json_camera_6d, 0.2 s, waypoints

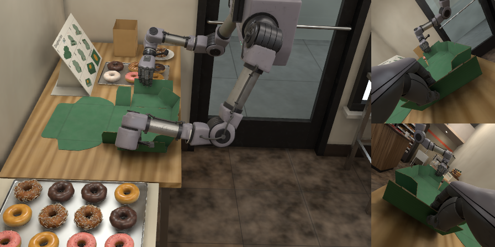R -175 -193 2026, -7 96 25, -5 25 -97, 0, tips 15 38 124, 21 51 124, 5 52 125, -11 51 122, -29 51 110. L -191 81 1628, -5 58 81, -2 81 -58, 0, tips 15 -38 125, 21 -51 124, 5 -51 126, -11 -51 122, -29 -51 110. Base. Camera 1922, 5 -82 -57
{"right": {"position": [-0.175, -0.193, 2.026], "rotation": [0.996, 0.080, -0.026, -0.046, 0.252, -0.967], "gripper": 0.000, "thumb": [0.015, 0.038, 0.124], "index": [0.021, 0.051, 0.124], "middle": [0.005, 0.052, 0.125], "ring": [-0.011, 0.051, 0.122], "little": [-0.029, 0.051, 0.110]}, "left": {"position": [-0.191, 0.081, 1.628], "rotation": [0.998, 0.044, 0.034, -0.016, 0.814, -0.580], "gripper": 0.000, "thumb": [0.015, -0.038, 0.125], "index": [0.021, -0.051, 0.124], "middle": [0.005, -0.051, 0.126], "ring": [-0.011, -0.051, 0.122], "little": [-0.029, -0.051, 0.110]}, "base": [0.000, 0.000, 0.000]}

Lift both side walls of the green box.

{"right": {"position": [-0.175, -0.195, 2.002], "rotation": [0.996, 0.079, -0.027, -0.052, 0.335, -0.941], "gripper": 0.000, "thumb": [0.016, 0.048, 0.120], "index": [0.021, 0.050, 0.123], "middle": [0.005, 0.050, 0.124], "ring": [-0.011, 0.047, 0.120], "little": [-0.029, 0.048, 0.109]}, "left": {"position": [-0.189, 0.058, 1.635], "rotation": [0.999, 0.040, 0.032, -0.009, 0.759, -0.651], "gripper": 0.000, "thumb": [0.016, -0.051, 0.121], "index": [0.021, -0.049, 0.123], "middle": [0.005, -0.048, 0.124], "ring": [-0.011, -0.049, 0.121], "little": [-0.029, -0.048, 0.109]}, "base": [0.000, 0.000, 0.000]}
